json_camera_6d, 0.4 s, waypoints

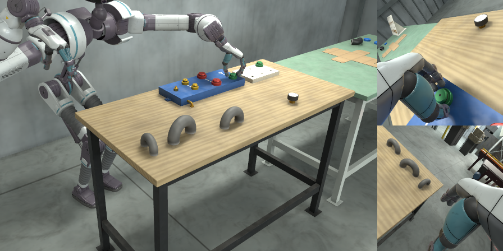R -486 -210 1422, -2 88 48, 84 28 -47, 119, tips 21 -14 152, 30 130 154, 6 130 155. L 238 -283 2027, -3 88 48, -98 8 -19, 43, tips 22 -26 153, 34 -89 155, 9 -89 155. Base. Camera 1640, 2 -88 -48
{"right": {"position": [-0.486, -0.210, 1.422], "rotation": [0.542, -0.392, 0.744, 0.840, 0.278, -0.465], "gripper": 0.119, "thumb": [0.021, -0.014, 0.152], "index": [0.030, 0.130, 0.154], "middle": [0.006, 0.130, 0.155]}, "left": {"position": [0.238, -0.283, 2.027], "rotation": [0.206, 0.477, -0.854, -0.978, 0.075, -0.194], "gripper": 0.043, "thumb": [0.022, -0.026, 0.153], "index": [0.034, -0.089, 0.155], "middle": [0.009, -0.089, 0.155]}, "base": [0.000, 0.000, 0.000]}

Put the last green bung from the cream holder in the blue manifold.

{"right": {"position": [-0.486, -0.210, 1.422], "rotation": [0.542, -0.392, 0.744, 0.840, 0.278, -0.466], "gripper": 0.119, "thumb": [0.021, -0.014, 0.152], "index": [0.030, 0.130, 0.154], "middle": [0.006, 0.130, 0.155]}, "left": {"position": [0.259, -0.324, 2.034], "rotation": [0.207, 0.477, -0.854, -0.978, 0.075, -0.194], "gripper": 0.051, "thumb": [0.022, -0.022, 0.153], "index": [0.034, -0.093, 0.155], "middle": [0.009, -0.094, 0.155]}, "base": [0.000, 0.000, 0.000]}
